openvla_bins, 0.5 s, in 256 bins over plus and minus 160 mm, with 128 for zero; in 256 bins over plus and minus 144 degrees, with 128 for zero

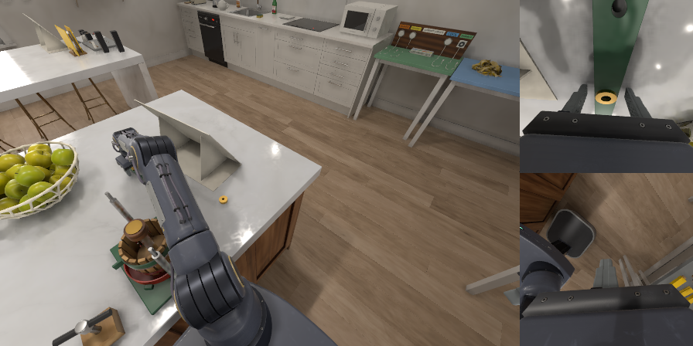R 447 214 359, -1 68 73, 99 -8 8, 0. L -551 -21 927, -34 45 82, -57 60 -56, 66. Base. Head 39 47. Camera 683, 0 -68 -73

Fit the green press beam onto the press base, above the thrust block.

128 128 128 128 128 128 0 128 127 128 128 128 128 2 128 128 128 128 128
